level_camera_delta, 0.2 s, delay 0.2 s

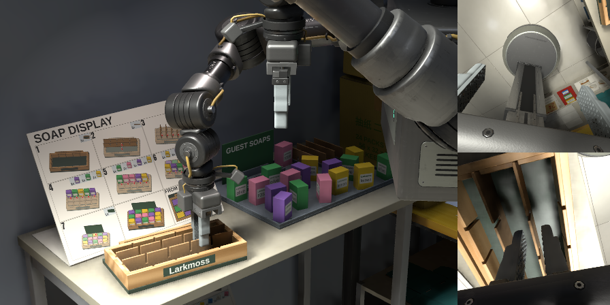R -75 763 1457, 0 100 0, 48 0 -88, 20. L 82 393 1201, 0 100 0, 11 0 99, 110. Base. Camera 821, -1 36 93, 100 2 0

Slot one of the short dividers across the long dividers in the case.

R504461508500500500500 L500500500 B500500500
